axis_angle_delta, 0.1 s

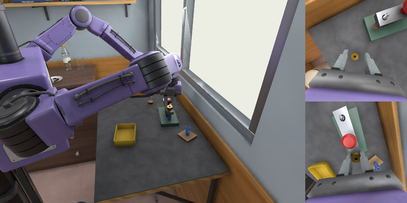R 583 -30 102, -1 0 -100, 84 -54 0, 26. L 606 187 67, 22 -31 -93, -82 -57 0, 48. Base. Camera 143 -639 558, 43 75 -50, 86 -50 -2

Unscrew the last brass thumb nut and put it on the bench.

right position: 0.0 0.0 0.0; rotation: 0.00 0.00 1.00 37.0; gripper: 1.5
left position: 0.0 0.0 0.0; rotation: 0.64 -0.77 0.07 0.1
base: 0.0 0.0 0.0
